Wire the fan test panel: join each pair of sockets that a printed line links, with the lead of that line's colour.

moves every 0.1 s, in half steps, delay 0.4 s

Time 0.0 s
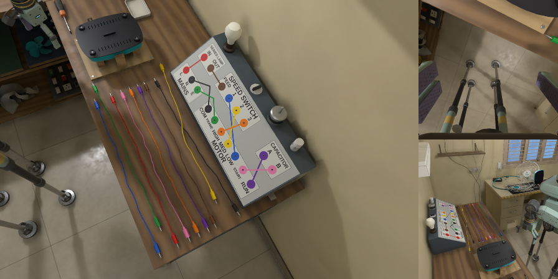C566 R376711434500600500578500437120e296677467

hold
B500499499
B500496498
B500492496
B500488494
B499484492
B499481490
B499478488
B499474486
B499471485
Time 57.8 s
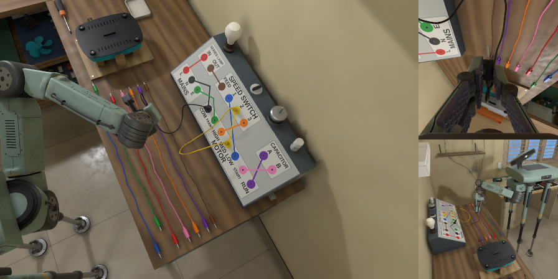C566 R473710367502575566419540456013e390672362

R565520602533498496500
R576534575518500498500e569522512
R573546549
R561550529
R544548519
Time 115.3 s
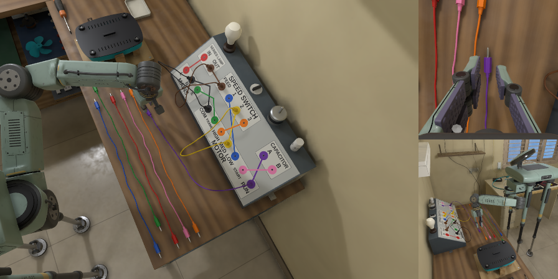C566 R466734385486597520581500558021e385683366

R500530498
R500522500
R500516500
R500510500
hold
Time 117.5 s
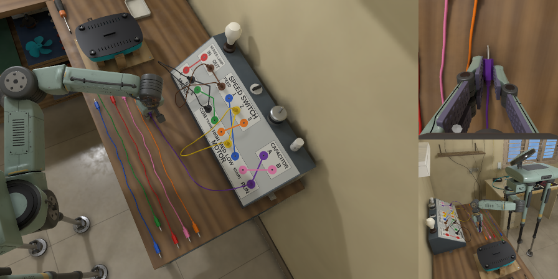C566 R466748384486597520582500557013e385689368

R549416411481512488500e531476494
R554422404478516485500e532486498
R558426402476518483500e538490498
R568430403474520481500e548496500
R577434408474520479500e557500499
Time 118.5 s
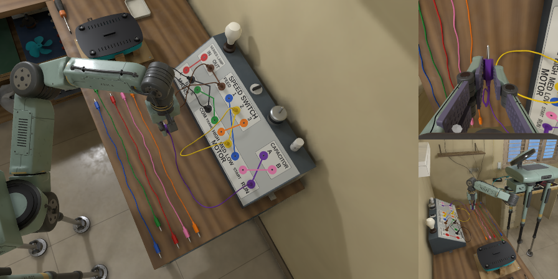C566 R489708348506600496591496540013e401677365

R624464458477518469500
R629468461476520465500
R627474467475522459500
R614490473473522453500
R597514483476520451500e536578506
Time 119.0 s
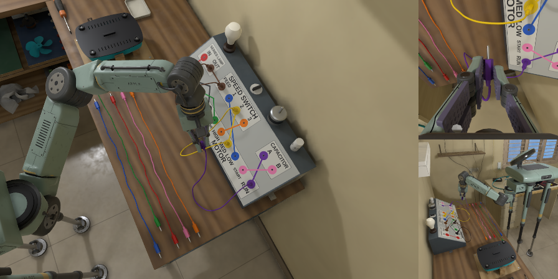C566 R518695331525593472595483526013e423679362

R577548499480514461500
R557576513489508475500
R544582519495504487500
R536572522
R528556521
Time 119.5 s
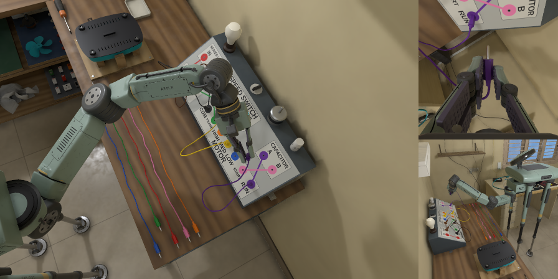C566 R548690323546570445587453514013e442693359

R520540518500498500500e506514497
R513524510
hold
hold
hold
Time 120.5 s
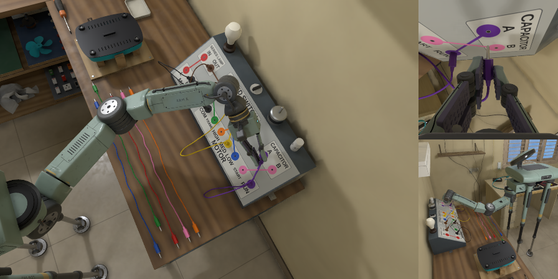C566 R562711328551561440582444514013e447709358

R505506507
R505506505
R504506504
R502504504
hold
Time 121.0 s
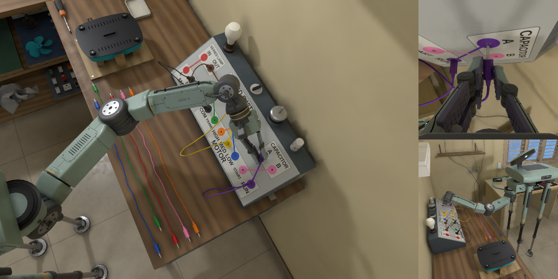C566 R563714331551561440582445514013e448710358

hold
R499502506
R499502510
R498502516
R498502518
R498504518
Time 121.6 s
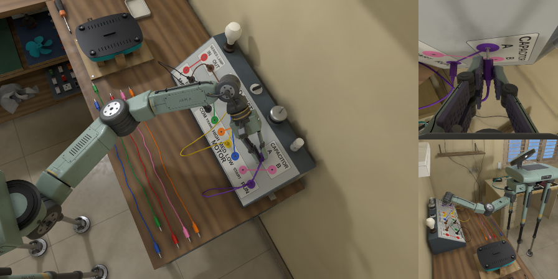C566 R564715331551561439582445513013e449711357

R498504516504498500500
R501506512516490502500
R501506506528480505500
R500502502534478506500e475454511
R500500500532478506510
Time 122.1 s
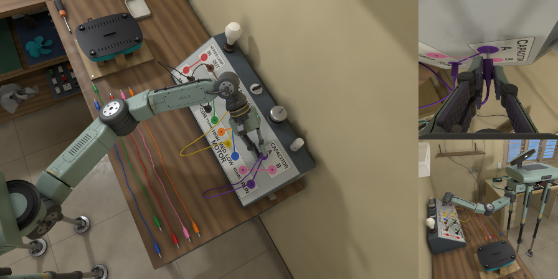C566 R563714334551561439582444513013e449711357

R500500502520486504505
hold
R500500500
R498498498502500500500
R495490493514492502500
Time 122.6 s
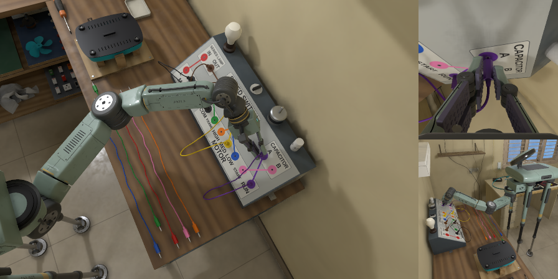C566 R563715335556573462582444513014e444703360

R489482491524484503500
R489482491518488502500
R494492497
hold
hold
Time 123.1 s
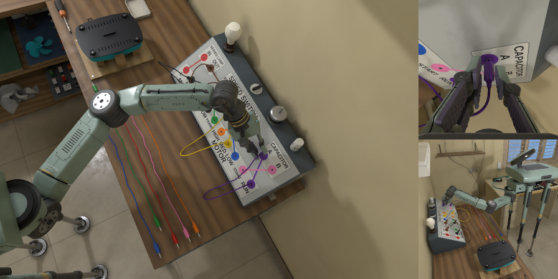C566 R563714335557576469582444513018e443700360

R500498498500500500482
hold
R500500500
hold
hold
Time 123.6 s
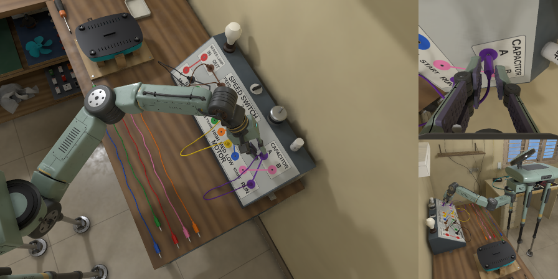C566 R561712334558579478582444513018e442695359

hold
hold
hold
R502502502
R504508502
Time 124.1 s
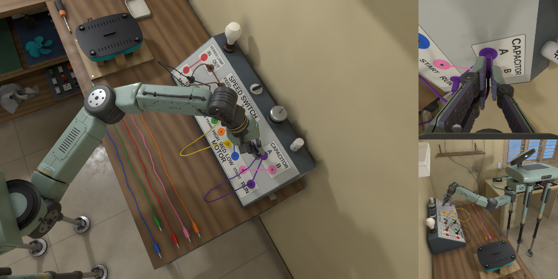C566 R561712334557579478582444513005e442695359

R507512505
R509518505
R511520507
R511522507e502500498
R511522507
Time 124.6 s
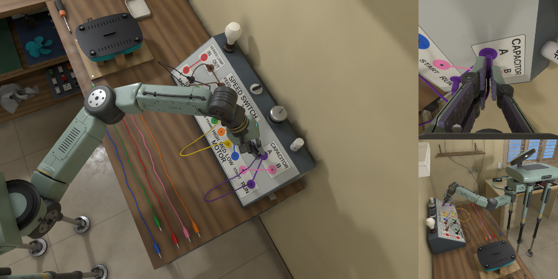C566 R561712334558579478582444513005e442695359

R509520507
hold
hold
R505514505
R502508502
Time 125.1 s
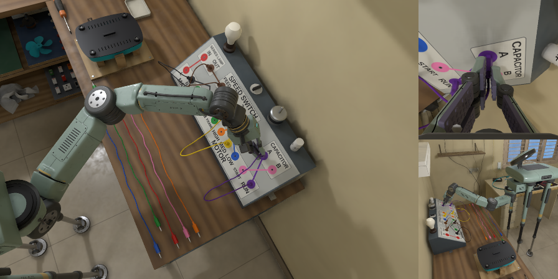C566 R562713334558578477582444513005e443696359

R500504502
R498500502
hold
R498500500
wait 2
R498498500500500502512
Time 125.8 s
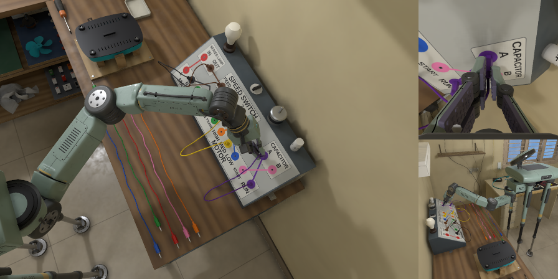C566 R562713334558579478582444513005e442695359

hold
hold
R500500500
hold
hold
R492488503
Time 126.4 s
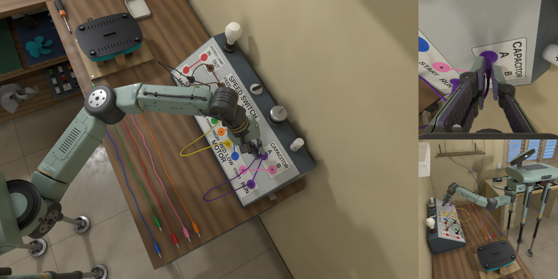C566 R562713334557579478582444513011e442695359

R475466507
R459444507502502498503
R450432500506508499500e467464506
R453446490516522500500
R466472482526538499500
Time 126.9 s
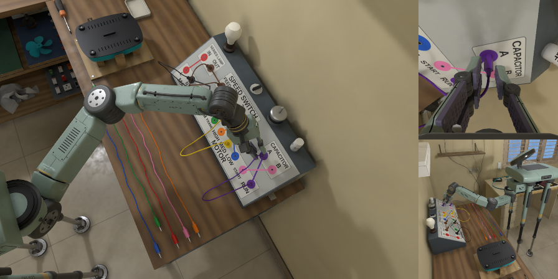C566 R560711335557579478582445513018e442694359

R477496473532550500500
R481504470534556498500
R480506467532556498500e507494495
R478508465532556498500
R474510461532558500500
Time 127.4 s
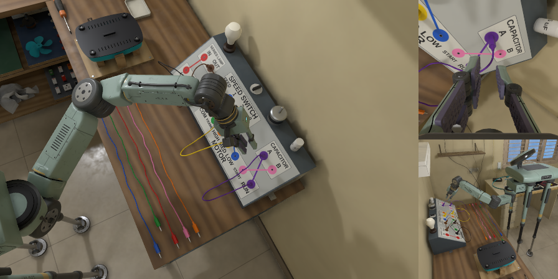C566 R549699333554581479581443489021e436688360

R474510461530558500500
R473510459528560499500e509500495
R471512456526558499500e506500497
R469516454524560499500e506502497
R471516456522560499500
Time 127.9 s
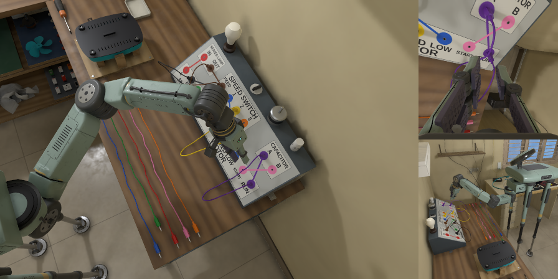C566 R543701323544587479560454434021e438687359

R469518454522560499500
R469518452520560498500
R468520450520562498500e513508495
R468522450518562498500e513508495
R466526450516562498500e515512496
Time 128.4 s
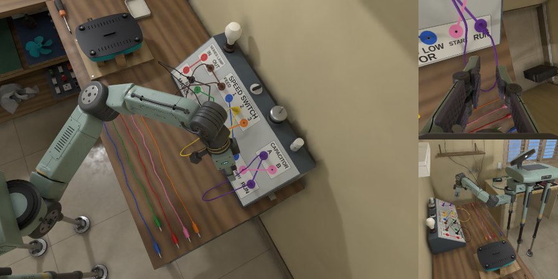C566 R536705312534592478514472405021e440688358

R468528450516564498500e519516494
R466530450514564498500e521518492
R466532448512564499500e521520492
R466534448512562499500
R466538450510560499500
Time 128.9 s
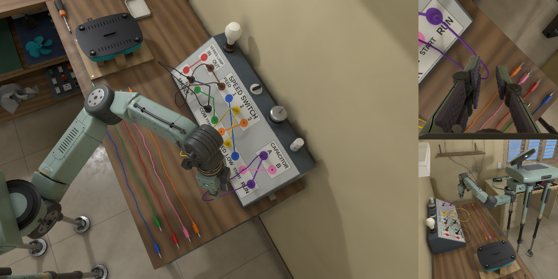C566 R527711299524595478459490409021e444691357

R467546452506548499500
R471558456504530498500
R478562467502514500500e502528504
R486562480500506500500
R493546493
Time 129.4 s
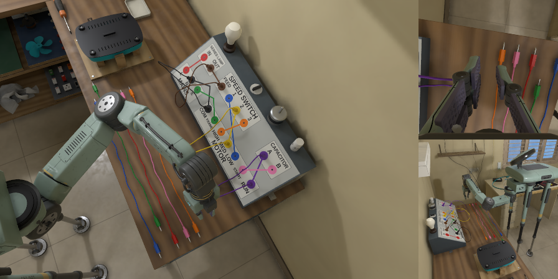C566 R518720285513597479416499445021e449697355

R498520498
R500504500
hold
hold
R500518500
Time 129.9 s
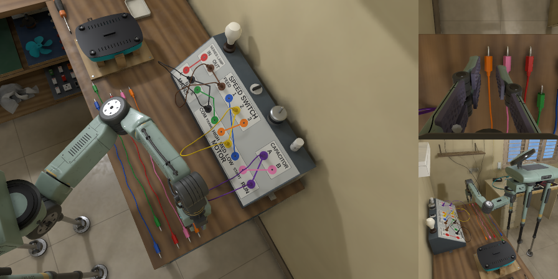C566 R513734279511597479411500454021e450705356

R500534500
R500542500
R500542500
R500536500e496512504
R500530500
R500522500
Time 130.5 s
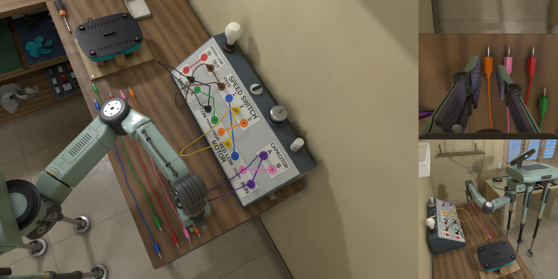C566 R513738279511597479411500454021e450708356

R498518500
R500510500
hold
R500502500500500502487
hold
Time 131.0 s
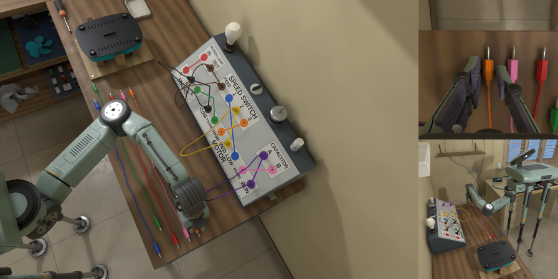C566 R513747279511597479411500454021e449712357

hold
hold
hold
hold
hold
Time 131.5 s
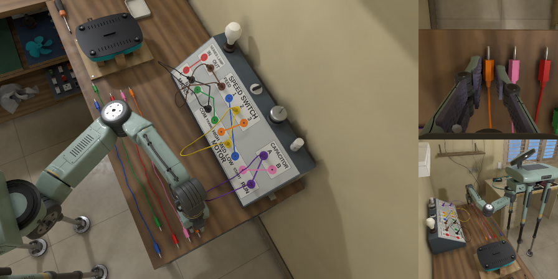C566 R513748279511597479411500454014e449712357

hold
R500472502
R499440506
R498408520500498500500e494454501
R492394535498494500500e481444506
R484404554492472503500
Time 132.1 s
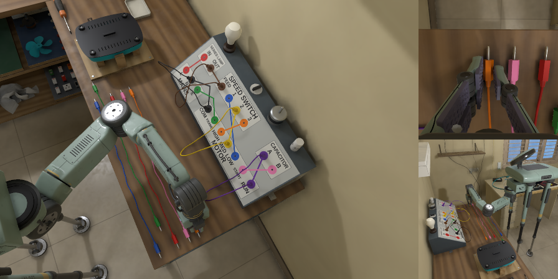C566 R513748279511597479411500454013e449712357

R474424569483452506500
R473442575479442508500
R475450576477438509500e426490534
R480458570477440511500
R484464569476442513500
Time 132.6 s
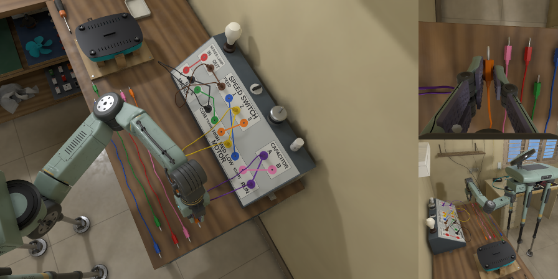C566 R511726286512597477416498446013e445702359

R492468568476442513500
R498470568476442515500e448494514
R504472567474444515500e454494511
R508474567472444517500e463494508
R514476566472446519500
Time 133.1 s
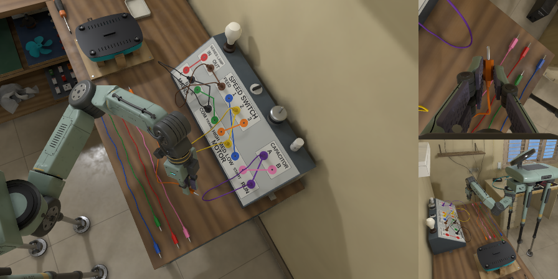C566 R505713305520592466456477413013e426701367

R519478565472446519500
R521480563471446521500
R521482559471448521500e488490501
R522484551469450523500e492488499
R522486549469450523500e494492499
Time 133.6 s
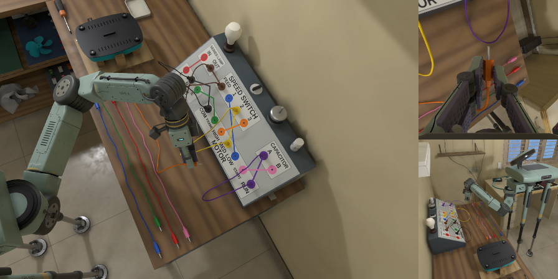C566 R507705323526586456509452413013e416700370

R523492545467450524500e498496500
R523498541467450526500e498500500
R524510537467452526500e502504500
R524526533467456526500e500512502
R529554532473466521500
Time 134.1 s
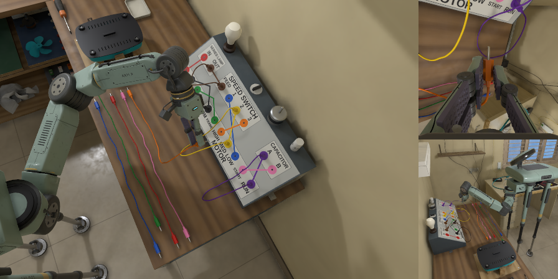C566 R512700338533578447556439444013e414698370

R531576530482480512500
R533582528491490505500
R531572526e518532500
R528558521e520518498
R522542517
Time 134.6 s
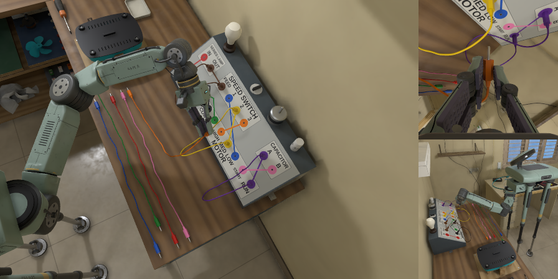C566 R519706348539570440584446491013e414700370

R513524510
hold
hold
hold
hold
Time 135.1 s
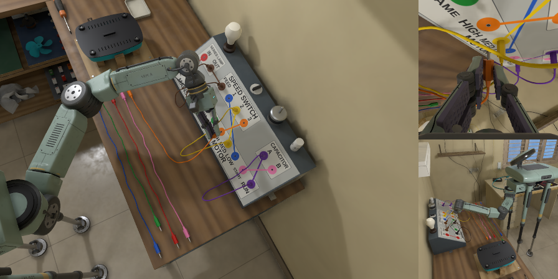C566 R527723354540568439585447496013e419709370

R505506507
R509514513
R509516513
R507510509
R505506507
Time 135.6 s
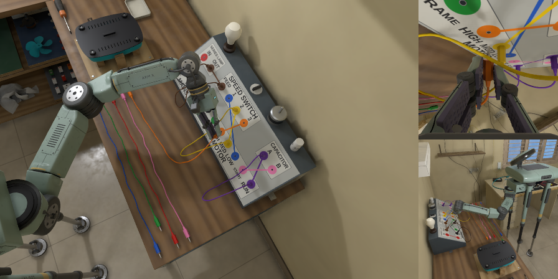C566 R527724355540568439585447496013e420709370

R505506505
R504504504
R502502502
R502502502
hold
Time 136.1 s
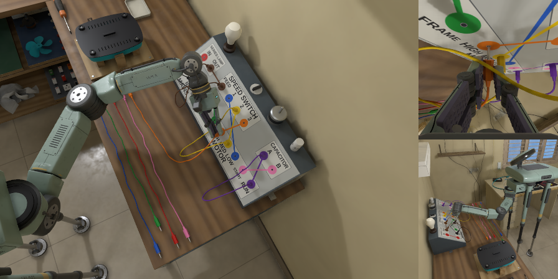C566 R529727358540568439585447496013e422711370

hold
R501502506
R501500512
R500500516
R500502516
R502504516
R502504516504496500500
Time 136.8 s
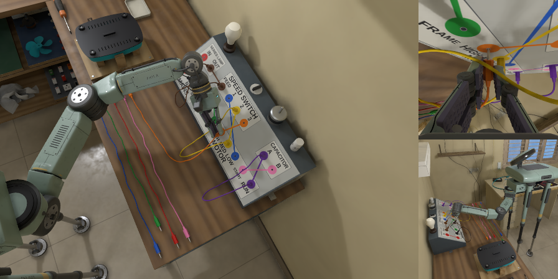C566 R530728358539568438585447496013e423711370

R503504510516490502500
R502504504528482501500
R500502502534478500500e451460508
R500502502532480498510
R500502502522488499505
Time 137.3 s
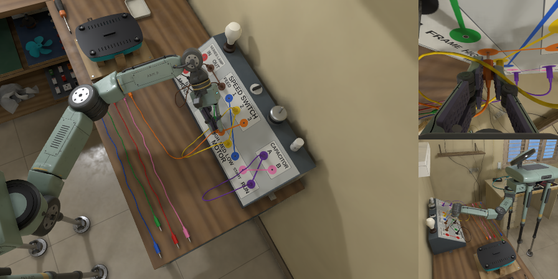C566 R530727361540568439585447497013e424711369

hold
hold
R498500500500500500492
hold
R500500500500500500491
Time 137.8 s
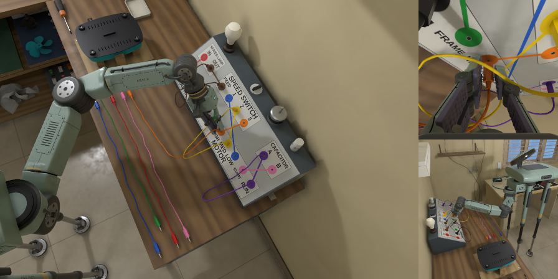C566 R530727362548580464585447496020e414703371

hold
R500498498502498500504
R495490493514492500500
R489480491524486499500
R489482491518488500500
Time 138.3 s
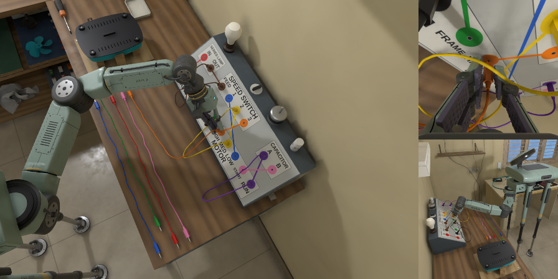C566 R529727362548580464585448496014e414703371

R494492497
hold
R500500500
hold
R500500500500500500482
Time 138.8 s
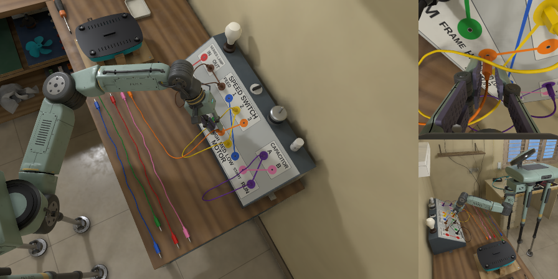C566 R528724360550584478585448496018e410696370

hold
R500500500
hold
hold
hold
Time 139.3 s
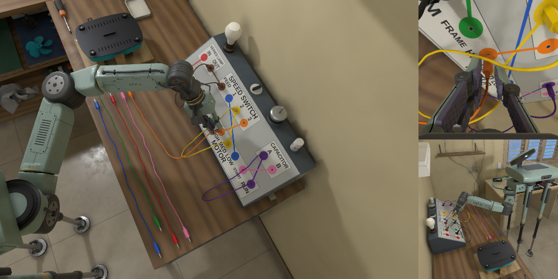C566 R528724360550584478585448497014e410696370

R500500500
R502504502
R506510503
R507514505
R509518505
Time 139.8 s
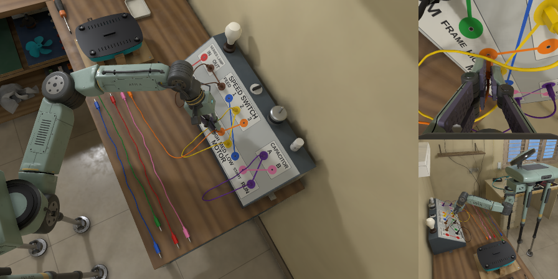C566 R528724360550584478585448497005e410696370

R511520505
R511522507
R511524507
R511522505
R509520505
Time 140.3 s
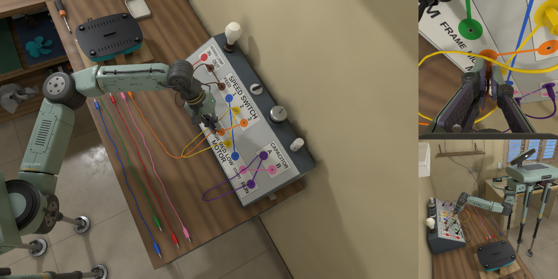C566 R528725360550583477585448497005e410697371

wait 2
R506514503
R502508502e492494499
R500504500e496488498
R498500500
hold
